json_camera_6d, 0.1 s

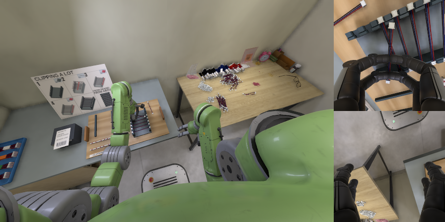R 148 127 632, 0 44 90, -100 -3 2, 126, tips 18 -79 144, 18 78 144, -18 78 144, -18 -78 144. L -220 32 756, 0 53 85, -8 85 -53, 0, tips 18 6 129, 18 -6 130, -18 -5 130, -18 5 130. Base. Camera 716, 0 -53 -85
{"right": {"position": [0.148, 0.127, 0.632], "rotation": [-0.034, 0.895, -0.444, -0.999, -0.029, 0.018], "gripper": 0.126, "thumb": [0.018, -0.079, 0.144], "index": [0.018, 0.078, 0.144], "middle": [-0.018, 0.078, 0.144], "ring": [-0.018, -0.078, 0.144]}, "left": {"position": [-0.220, 0.032, 0.756], "rotation": [0.997, 0.065, -0.043, -0.078, 0.847, -0.526], "gripper": 0.000, "thumb": [0.018, 0.006, 0.129], "index": [0.018, -0.006, 0.130], "middle": [-0.018, -0.005, 0.130], "ring": [-0.018, 0.005, 0.130]}, "base": [0.000, 0.000, 0.000]}

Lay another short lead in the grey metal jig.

{"right": {"position": [0.148, 0.127, 0.632], "rotation": [-0.034, 0.896, -0.444, -0.999, -0.029, 0.018], "gripper": 0.126, "thumb": [0.018, -0.079, 0.144], "index": [0.018, 0.079, 0.144], "middle": [-0.018, 0.079, 0.144], "ring": [-0.018, -0.079, 0.144]}, "left": {"position": [-0.217, 0.029, 0.759], "rotation": [0.996, -0.075, 0.047, 0.088, 0.845, -0.527], "gripper": 0.000, "thumb": [0.018, 0.004, 0.128], "index": [0.018, -0.002, 0.127], "middle": [-0.018, -0.002, 0.128], "ring": [-0.018, 0.004, 0.129]}, "base": [0.000, 0.000, 0.000]}
